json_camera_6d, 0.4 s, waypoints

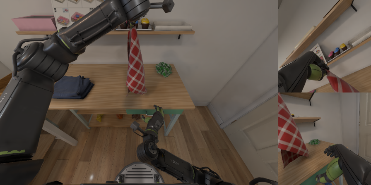R 60 114 540, -24 -16 96, 80 -60 10, 78, tips 15 0 124, 21 94 126, 4 93 125, -13 93 122, -28 93 108. L -35 -307 418, -13 6 99, 12 99 -5, 0, tips 14 -43 123, 22 -49 125, 5 -49 126, -12 -47 122, -28 -49 109. Base. Head 0 46. Camera 1429, 0 -70 -72
{"right": {"position": [0.060, 0.114, 0.540], "rotation": [-0.555, -0.787, -0.269, 0.797, -0.595, 0.098], "gripper": 0.078, "thumb": [0.015, 0.000, 0.124], "index": [0.021, 0.094, 0.126], "middle": [0.004, 0.093, 0.125], "ring": [-0.013, 0.093, 0.122], "little": [-0.028, 0.093, 0.108]}, "left": {"position": [-0.035, -0.307, 0.418], "rotation": [0.984, -0.115, 0.133, 0.123, 0.991, -0.049], "gripper": 0.000, "thumb": [0.014, -0.043, 0.123], "index": [0.022, -0.049, 0.125], "middle": [0.005, -0.049, 0.126], "ring": [-0.012, -0.047, 0.122], "little": [-0.028, -0.049, 0.109]}, "base": [0.000, 0.000, 0.000], "head": [0.001, 0.799]}

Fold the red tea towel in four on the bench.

{"right": {"position": [0.060, 0.114, 0.540], "rotation": [-0.555, -0.787, -0.269, 0.797, -0.596, 0.097], "gripper": 0.078, "thumb": [0.015, 0.000, 0.124], "index": [0.021, 0.094, 0.125], "middle": [0.004, 0.093, 0.125], "ring": [-0.013, 0.094, 0.122], "little": [-0.028, 0.095, 0.107]}, "left": {"position": [-0.037, -0.313, 0.414], "rotation": [0.972, -0.169, 0.162, 0.174, 0.985, -0.016], "gripper": 0.000, "thumb": [0.020, -0.073, 0.107], "index": [0.018, -0.030, 0.116], "middle": [0.005, -0.037, 0.120], "ring": [-0.012, -0.048, 0.122], "little": [-0.028, -0.049, 0.109]}, "base": [0.000, 0.000, 0.000], "head": [0.002, 0.799]}
